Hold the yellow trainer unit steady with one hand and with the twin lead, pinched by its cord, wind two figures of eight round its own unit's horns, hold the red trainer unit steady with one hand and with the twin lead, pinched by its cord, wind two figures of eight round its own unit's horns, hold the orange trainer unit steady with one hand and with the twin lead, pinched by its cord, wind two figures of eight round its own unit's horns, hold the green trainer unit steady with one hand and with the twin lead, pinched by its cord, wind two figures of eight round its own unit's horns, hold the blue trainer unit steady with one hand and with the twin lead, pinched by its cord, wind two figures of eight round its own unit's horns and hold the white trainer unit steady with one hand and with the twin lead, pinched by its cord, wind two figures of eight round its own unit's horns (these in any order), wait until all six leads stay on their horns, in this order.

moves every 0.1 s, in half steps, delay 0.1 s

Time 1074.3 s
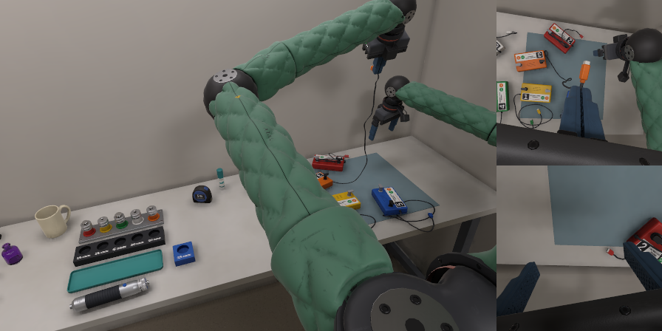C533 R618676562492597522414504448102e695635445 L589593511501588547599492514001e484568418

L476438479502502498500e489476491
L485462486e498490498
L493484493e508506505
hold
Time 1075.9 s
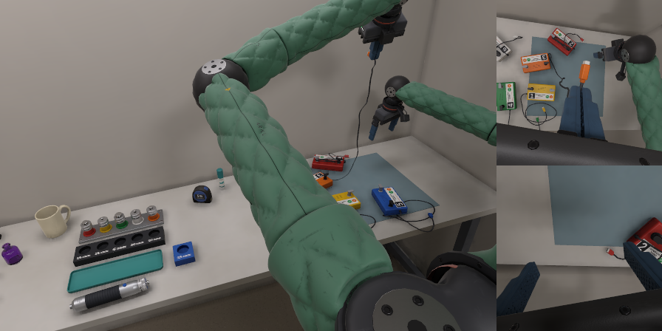C533 R618677562492597522414504448102e695635445 L585581508502588548599491512001e480562415

hold
hold
hold
hold
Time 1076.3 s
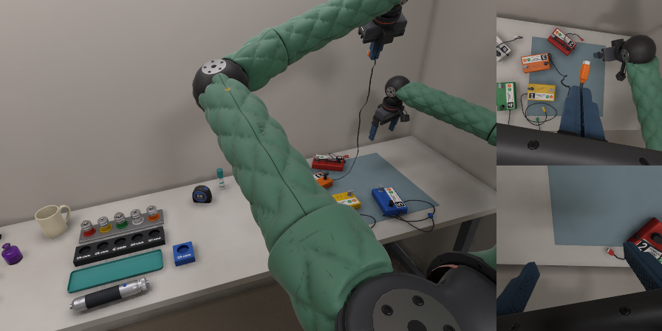C533 R618677562492597522414504448102e695635445 L585581508502588548599491512001e480562415

hold
hold
hold
hold
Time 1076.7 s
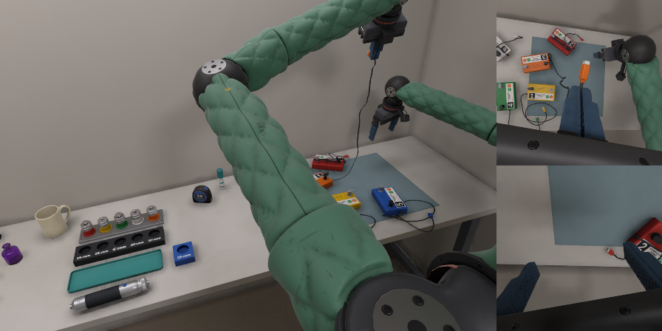C533 R618677562492597522414504448102e695635445 L585581508502588548599491512001e480562415

hold
hold
hold
hold
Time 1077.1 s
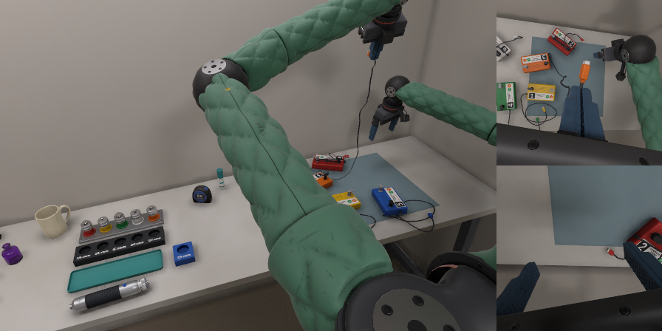C533 R618677562492597522414504448102e695635445 L585581508502588548599491512001e480562415

hold
hold
hold
R490494495498486500500 L479498466502498500500
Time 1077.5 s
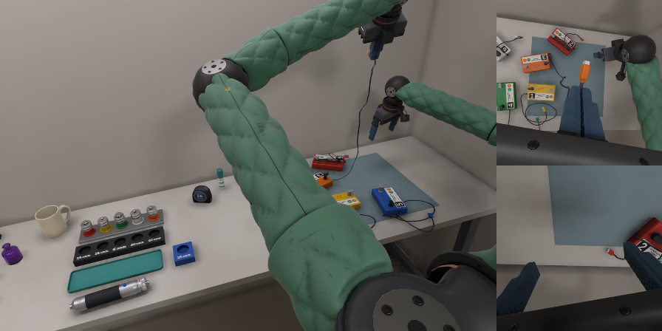C533 R618677562492597522414504448102e695635445 L585581508502588548599491512001e480562415

R483492494496470498500 L460500436
R477492492494464497500 L448498422500498500500
R477492492494464497500 L448500420
R475496491494464499500 L455502425500498502500
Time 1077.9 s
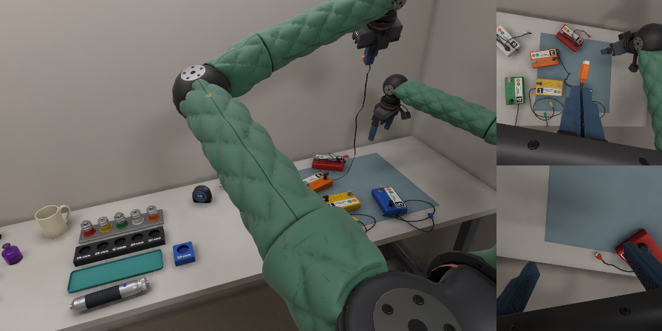C533 R615676562489598517426503432102e693634446 L577581496501587549599491514001e470563410

R473498491496462500500 L459506429
R461502486496462500500 L462508438498498502500e456512475
R452504481496464500500 L465512446e466514480
R442506476496462502500 L467514448498498500500e466516480
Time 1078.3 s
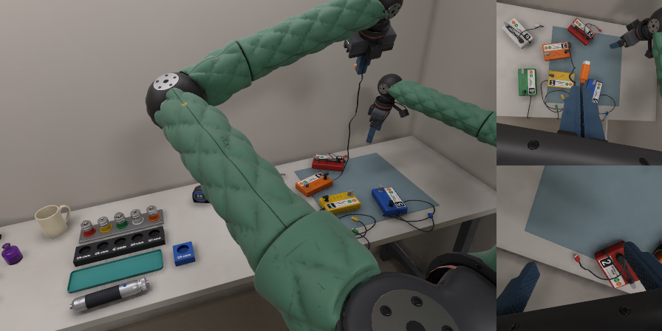C533 R608677560486598510448501415102e688633448 L568583483500587549599492515001e459564404

R440506476498462504500 L467516450498498500500
R440506476498464504500 L469514451
R438508476498464504500e442502514 L471514451
R438510474498464504500e442500514 L472514455498498500500
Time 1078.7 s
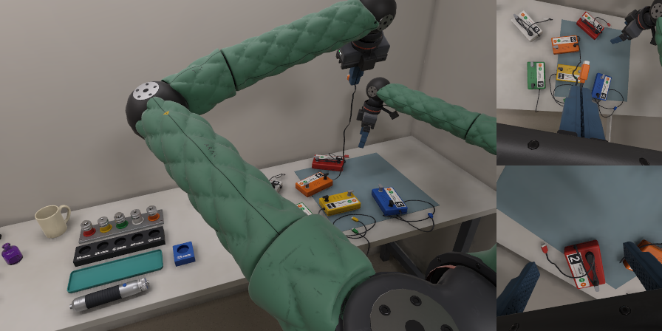C533 R596679555482598503473498404102e681634450 L561587473499588548598492516001e450566399

R437510471498464504500 L478512462
R429512465497462506500 L485506472
R426514458499464506500 L491500485498500502500
R419518451499464508500 L497498494
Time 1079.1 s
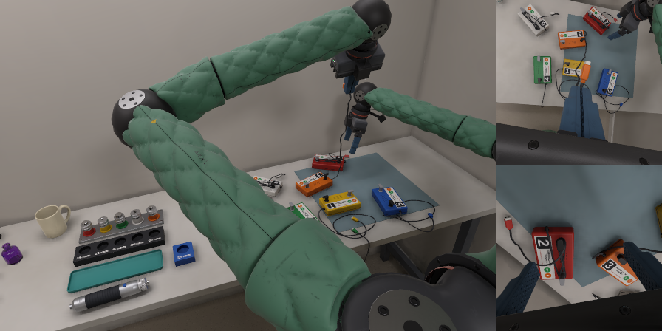C533 R582682550478598496500496400102e674635451 L557589467499588547598492516001e445568395

R421516450499464508500
R417516449499462508500
R419516451499464508500
R419516449499466508500e436512501 L498496496
